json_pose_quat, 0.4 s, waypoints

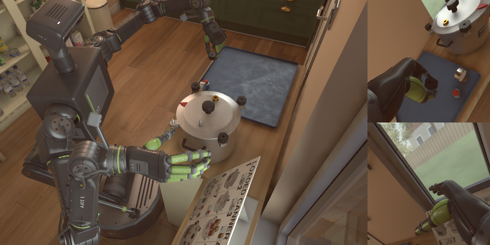R 477 -340 412, 69 68 -25, 72 -66 20, 96, tips 15 -12 123, 21 106 124, 4 106 125, -13 107 122, -28 104 102. L 523 293 198, 1 0 -100, -66 75 0, 19, tips 15 -23 124, 15 -69 126, 7 -44 64, -10 -41 57, -22 -41 52. Base. Camera 525 -684 898, -10 64 -77, 99 10 -4
{"right": {"position": [0.477, -0.340, 0.412], "rotation": [0.171, -0.696, -0.374, -0.589], "gripper": 0.096, "thumb": [0.015, -0.012, 0.123], "index": [0.021, 0.106, 0.124], "middle": [0.004, 0.106, 0.125], "ring": [-0.013, 0.107, 0.122], "little": [-0.028, 0.104, 0.102]}, "left": {"position": [0.523, 0.293, 0.198], "rotation": [0.003, -0.356, 0.935, -0.002], "gripper": 0.019, "thumb": [0.015, -0.023, 0.124], "index": [0.015, -0.069, 0.126], "middle": [0.007, -0.044, 0.064], "ring": [-0.010, -0.041, 0.057], "little": [-0.022, -0.041, 0.052]}, "base": [0.000, 0.000, 0.000]}

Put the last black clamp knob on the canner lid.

{"right": {"position": [0.477, -0.341, 0.412], "rotation": [0.172, -0.696, -0.373, -0.589]}, "left": {"position": [0.501, 0.229, 0.228], "rotation": [-0.001, -0.488, 0.873, -0.003], "gripper": 0.003, "thumb": [0.017, -0.041, 0.119], "index": [0.018, -0.052, 0.120], "middle": [0.007, -0.045, 0.063], "ring": [-0.010, -0.042, 0.057], "little": [-0.021, -0.042, 0.051]}, "base": [0.000, 0.000, 0.001]}
